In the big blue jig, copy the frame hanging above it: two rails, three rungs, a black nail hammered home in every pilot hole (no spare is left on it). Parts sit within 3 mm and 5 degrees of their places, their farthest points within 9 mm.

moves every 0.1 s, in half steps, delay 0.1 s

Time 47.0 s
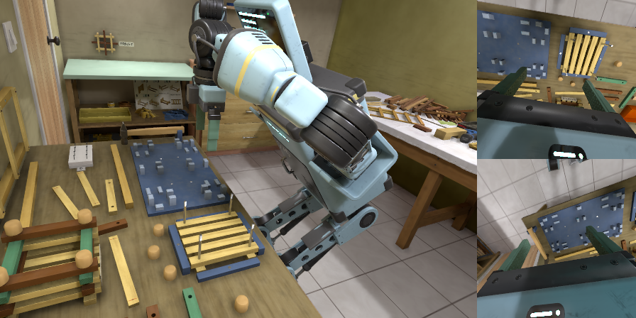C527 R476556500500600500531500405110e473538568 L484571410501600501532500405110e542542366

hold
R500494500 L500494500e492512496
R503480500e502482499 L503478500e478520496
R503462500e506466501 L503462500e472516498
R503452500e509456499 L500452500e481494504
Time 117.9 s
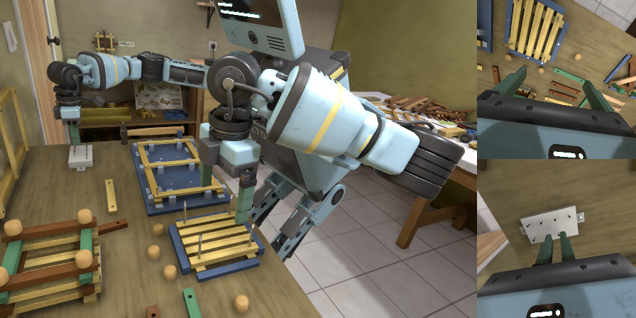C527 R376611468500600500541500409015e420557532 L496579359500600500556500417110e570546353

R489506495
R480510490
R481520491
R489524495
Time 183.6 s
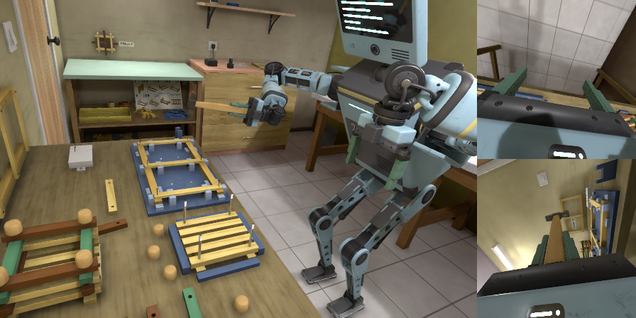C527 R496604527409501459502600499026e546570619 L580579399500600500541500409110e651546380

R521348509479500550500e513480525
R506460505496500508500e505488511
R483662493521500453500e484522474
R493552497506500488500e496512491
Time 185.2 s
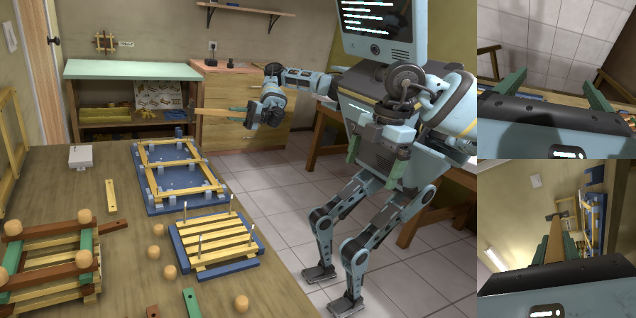C527 R496605527409503459503600500026e546570619 L580579399500600500541500409110e651546380

R519350513479500547500e517484524
R506454505496500508500e507490510
R487656492519500454500e482524468
R493552497506500488500e495510489
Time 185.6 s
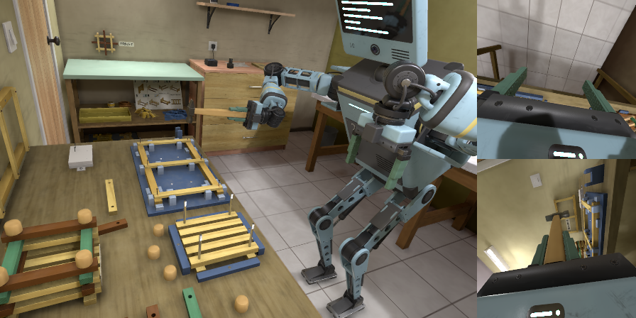C527 R496605527409502459502600499026e546570619 L580579399500600500541500409110e651546380

R520352510481500543500e516480523
R506452505496500505500e507488510
R487656492519500454500e482524468
R492554499506500488500e495514486
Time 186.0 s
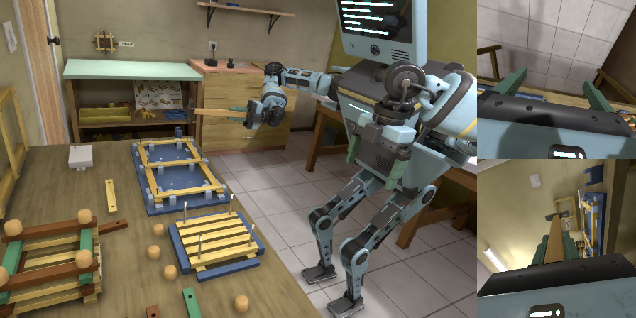C527 R496604527409503459503600500026e546570620 L581579399500600500541500409110e651547380

R520354510480500544500e516484523
R506454505496500505500e506488505
R484654492520500456500e481520467
R493554497506500488500e495516486
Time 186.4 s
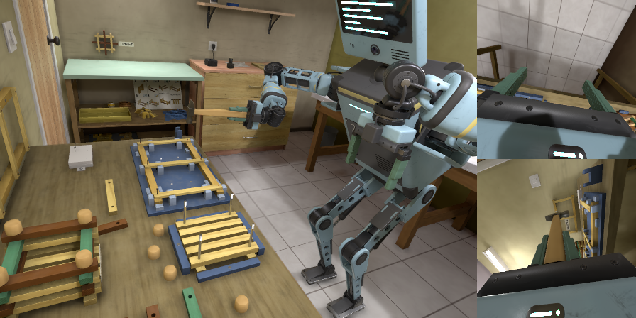C527 R496604527409503459503600500026e546569619 L580579399500600500541500409110e651546380

R521354512481500543500e516486523
R506454505498500504500e505488511 Le500500497
R487652492519500457500e483526466
R493548497503500490500e494510485
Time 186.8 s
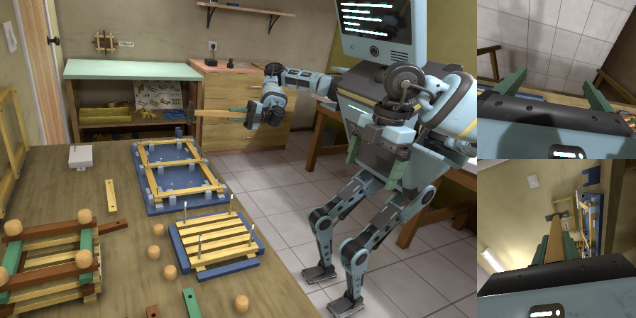C527 R496604527409504459504600500026e546569620 L580578399499600500541500409110e651546380

R522330514477500554500e517482524
R527300517477500551500e521470529
R519414509487500527500e503494505 Le499498498
R503490500e499504496
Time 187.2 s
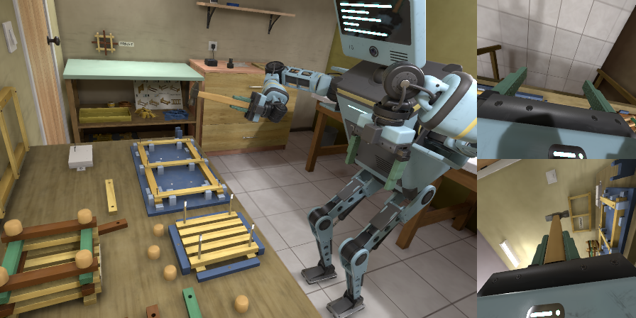C527 R500579529411476460478597489026e549566624 L580579399500600500541500409110e651547380

Re495502493
hold
R503494500497500507500
R500498500497500507500
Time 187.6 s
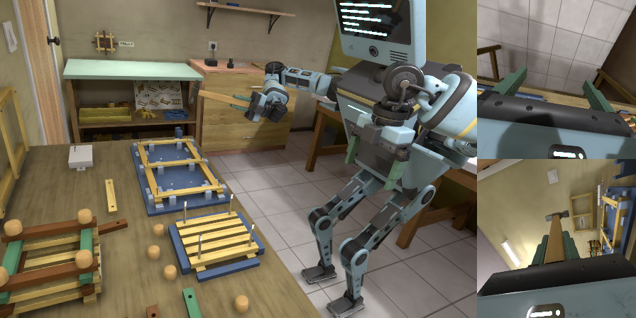C527 R500579529412474461477597488026e549567624 L580579399500600500541500409110e651547380

hold
R500498500
R503496498499500506500
R507494485497500507500
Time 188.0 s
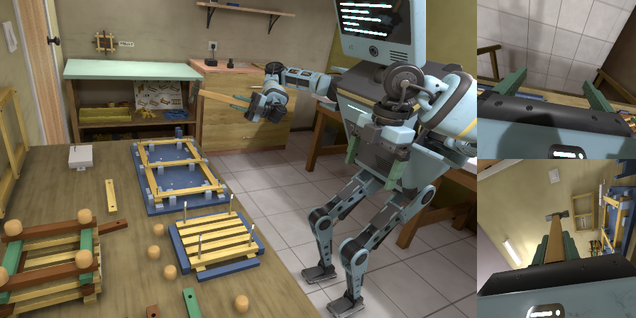C527 R500579529412473461476596488026e549567623 L580579399500600500541500409110e651547380

R514494468498498504500
R524490444498496504500
R534486424498494504500e459498426
R540486408498494504500e454494408
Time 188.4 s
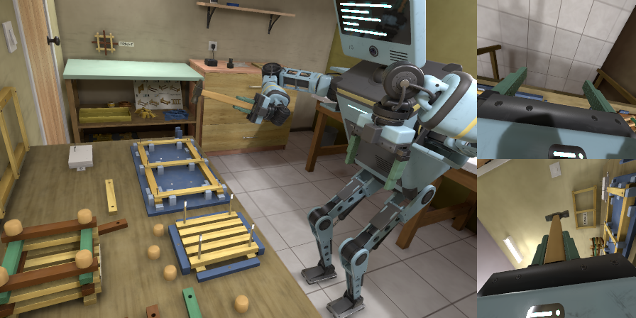C527 R504578518413472459475596487026e542567613 L580579399500600500541500409110e651547380

R542484401499492506500e459500399
R541486406499492506500e468504404
R536488420498494504500e477502416
R527488441498496504500
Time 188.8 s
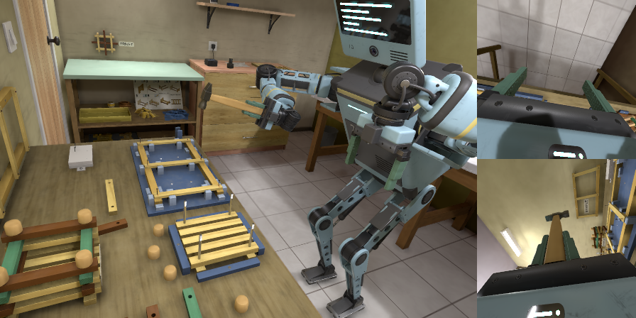C527 R513575499415471455475596485026e535567593 L580579399500600500541500409110e651547380

R516492461
R509494481
hold
hold
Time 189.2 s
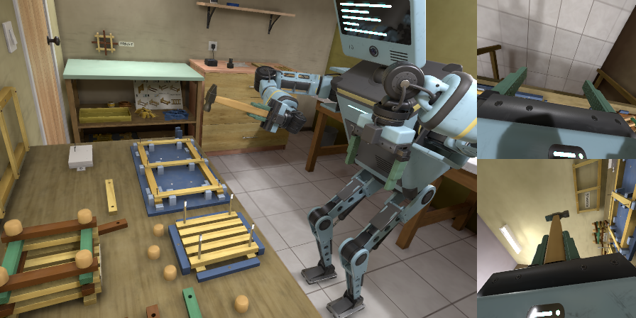C527 R515574493416471455475596485026e534568587 L580579399500600500541500409110e651547380

hold
hold
R481648487522498459500e501540492
R470752479538498429500e502566486
R496572498510500483500e501522494
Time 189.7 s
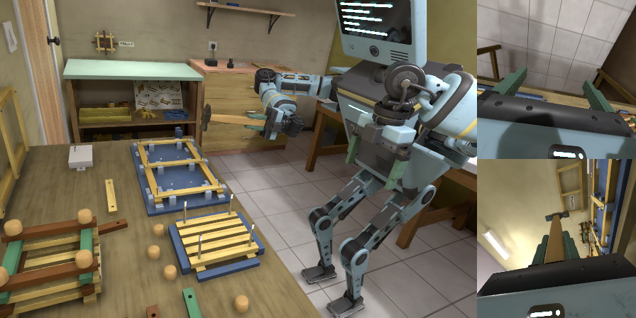C527 R512601491412501452501600499026e534575586 L580579399500600500541500409110e651547380

R522346514474502546500e497462507
R507456503495500506500e500484503
R485664489525500455500e502544489
R493556497507500490500e500520497
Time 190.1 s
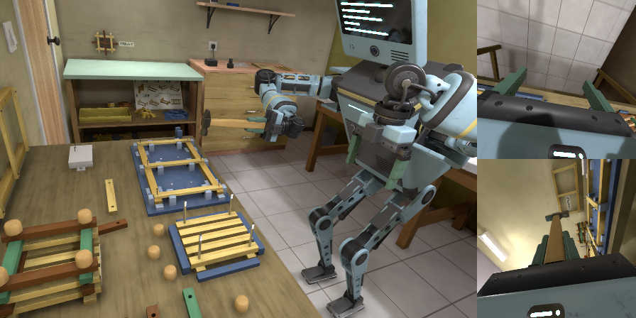C527 R512602491412501452501600499026e534575585 L580579399500600500541500409110e651547380

R519346513474500546500e499460508
R505452504495500506500e499480508
R486660490525500455500e501540492
R493556497506500488500e500518497
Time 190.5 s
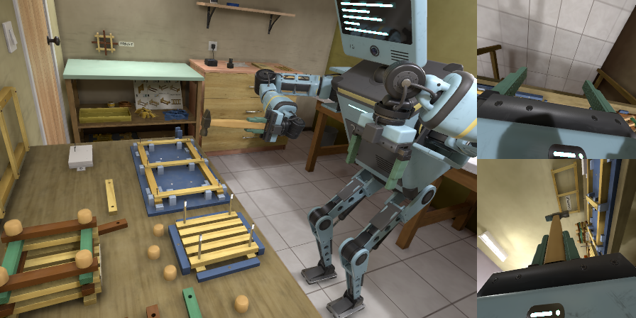C527 R512602491412501452502600500026e534575585 L580579399500600500541500409110e651547380

R518346512475502547500e497464510
R507454503496500505500e499484506
R486662490523500454500e501540492
R492556499506500488500e500516497
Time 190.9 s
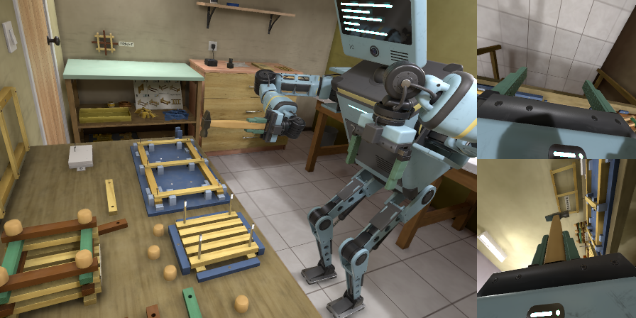C527 R512602491412502452503600500026e534575585 L580579399500600500541500409110e651547380

R517348513475502547500e497462510
R507454503496500508500e499484506
R486662490523500456500e502542489
R493556497506500488500e500518497
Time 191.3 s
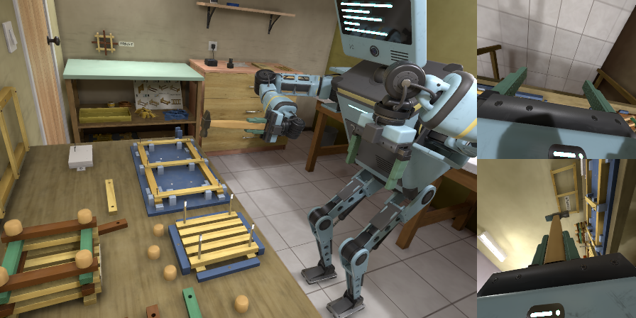C527 R512603491412502452502600500026e534575585 L580579399500600500541500409110e651547380

R518348512475500545500e499462508
R507454503495500506500e499484506
R486664490523500456500e502544489
R492556499507500490500e503522493
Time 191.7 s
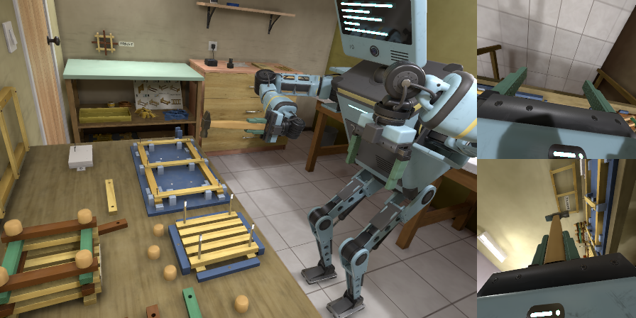C527 R512603491412502452502600500026e534575585 L580579399500600500541500409110e651547380

R517348513477502546500e497460510
R507454503495500506500e499484506
R486660490523500456500e503546490
R492556499506500488500e500518497
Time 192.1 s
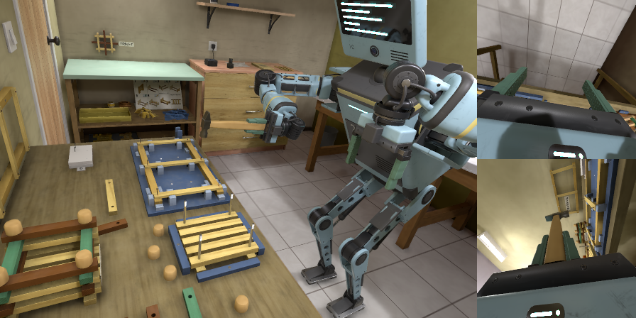C527 R512603491412502452502600500026e534575585 L580579399500600500541500409110e651547380

R518348512474500546500e497460507
R507454503495500506500e500484503
R485662489525500455500e503544488
R493556497507500490500e501518494
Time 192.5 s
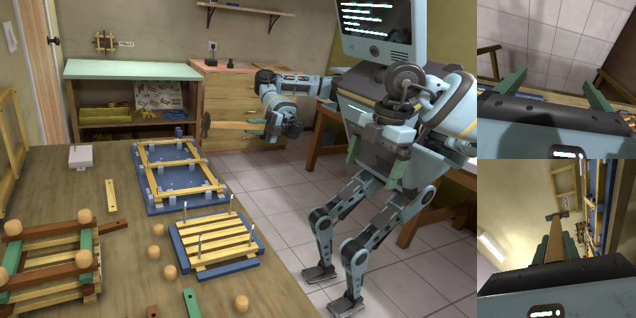C527 R512603491412502452502600500026e534575585 L580579399500600500541500409110e651547380

R519348513475500547500e499464506
R507454503496500505500e499484506
R485662489523500454500e502542489
R492554499506500488500e502520496
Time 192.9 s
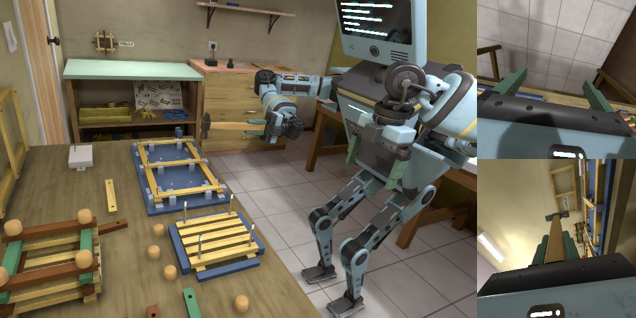C527 R512603491412502452503600500026e534575585 L580579399500600500541500409110e651547380

R518348514475502545500e499462508
R505454504496500505500e501484502
R485662489523498456500e503544488
R493556497505500489500e500516493
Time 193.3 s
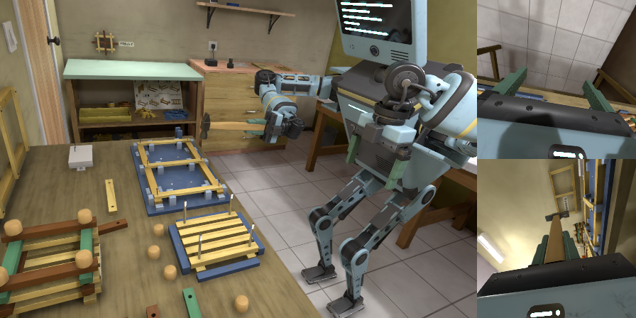C527 R512603491412502452503600500026e534575585 L580579399500600500541500409110e651547380

R519350513475502545500e498462504
R507454503496500505500e499482506
R485662489525498455500e505548489
R492556499507500490500e503522493
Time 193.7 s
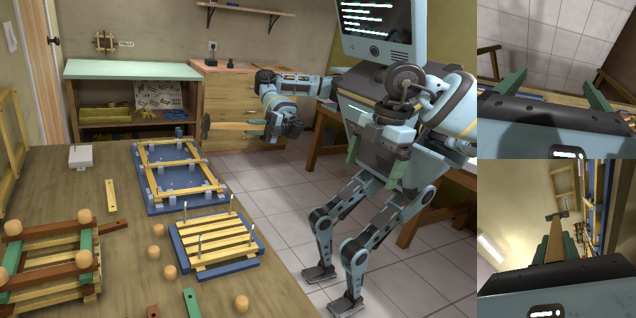C527 R512604491412503452503600500026e534575585 L580579399500600500541500409110e651547380

R518350514474502546500e498462504
R507456503495500506500e500484503
R485660489525498455500e503542488
R492554499506500488500e503520493
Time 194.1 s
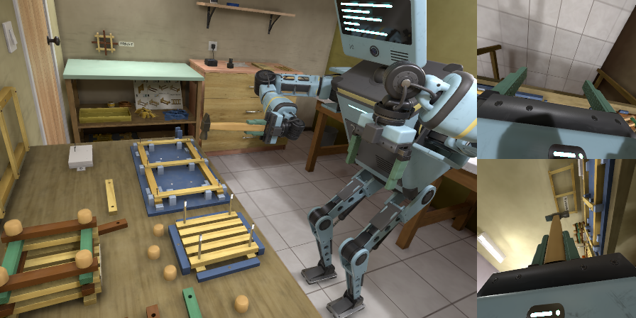C527 R512604491412503452503600500026e534575585 L580579399500600500541500409110e651547380

R518350514475502545500e499464506
R507454503496500505500e500482503
R485662489525498455500e503544488
R492556499506500488500e502522496
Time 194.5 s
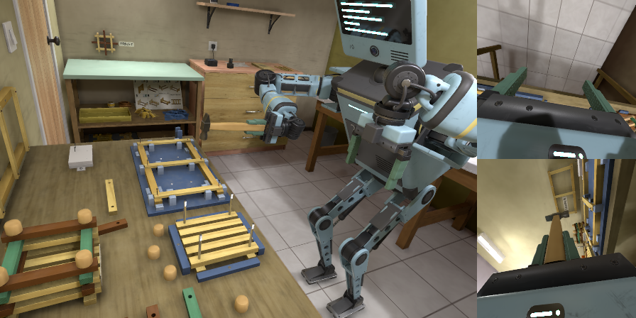C527 R512604491412503452503600501026e534575585 L580579399500600500541500409110e651547380

R522326516471502553500e499458506
R529302516472502550500e497440507
R519418509486500525500e500478500
Re500500500
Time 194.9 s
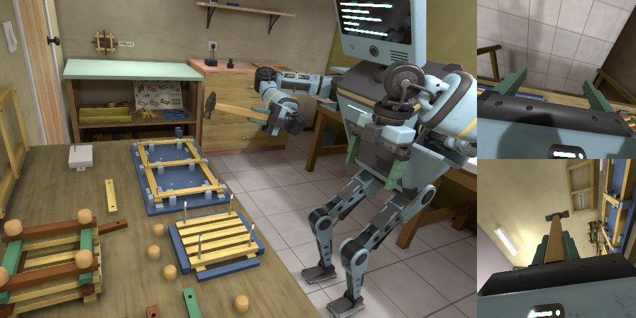C527 R516578493415474454478597487026e534568586 L580579399500600500541500409110e651547380

hold
hold
hold
hold
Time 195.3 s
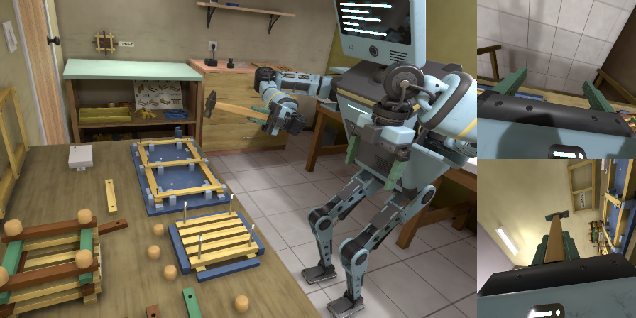C527 R516578493415474454478597486026e534568586 L580579399500600500541500409110e651547380

hold
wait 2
R476652487522500459500e501544492
R464756481538498429500e504570485
R492572499510500483500e502524496
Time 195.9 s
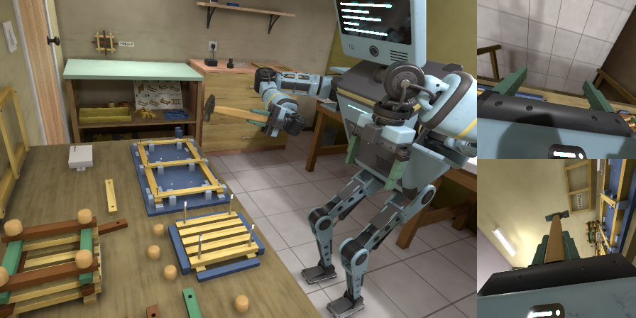C527 R512599492412498452499600498026e534576585 L580579399500600500541500409110e651547380

R522350516479502542500e499460508
R505452504496500505500e499478506
R485662489522498455500e503544488
R493554497506500488500e501518494
